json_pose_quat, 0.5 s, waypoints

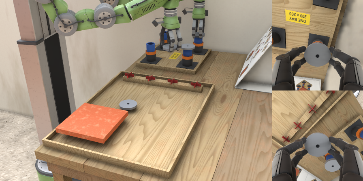R 565 33 971, 0 0 -100, -66 75 0, 57, tips 19 -36 146, 18 37 147, -18 36 147, -18 -36 146. L 641 375 928, 0 0 -100, -4 100 0, 61, tips 19 38 146, 18 -39 146, -18 -39 146, -18 39 146. Base. Camera 913 -1434 1515, -30 84 -46, 95 32 -5
{"right": {"position": [0.565, 0.033, 0.971], "rotation": [0.002, -0.354, 0.935, 0.000], "gripper": 0.057, "thumb": [0.019, -0.036, 0.146], "index": [0.018, 0.037, 0.147], "middle": [-0.018, 0.036, 0.147], "ring": [-0.018, -0.036, 0.146]}, "left": {"position": [0.641, 0.375, 0.928], "rotation": [0.002, -0.018, 1.000, -0.002], "gripper": 0.061, "thumb": [0.019, 0.038, 0.146], "index": [0.018, -0.039, 0.146], "middle": [-0.018, -0.039, 0.146], "ring": [-0.018, 0.039, 0.146]}, "base": [0.000, 0.000, 0.000]}

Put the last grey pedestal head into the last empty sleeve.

{"right": {"position": [0.565, 0.032, 0.971], "gripper": 0.043, "thumb": [0.018, -0.018, 0.143], "index": [0.019, 0.011, 0.141], "middle": [-0.017, 0.011, 0.141], "ring": [-0.017, -0.011, 0.140]}, "left": {"position": [0.641, 0.374, 0.944], "gripper": 0.079, "thumb": [0.019, 0.048, 0.146], "index": [0.018, -0.047, 0.146], "middle": [-0.018, -0.047, 0.146], "ring": [-0.018, 0.048, 0.146]}}
